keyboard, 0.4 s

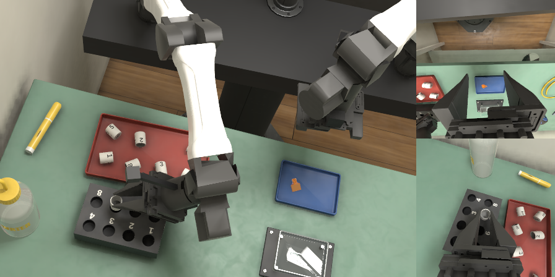R -22 1039 371, -68 73 1, 0 -1 100, 21. L 368 1002 571, 2 100 -5, 99 -3 -12, 75. Camera 1120, 12 89 44, 99 -14 0

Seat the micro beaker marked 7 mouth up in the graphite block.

R> a1 f2 x5
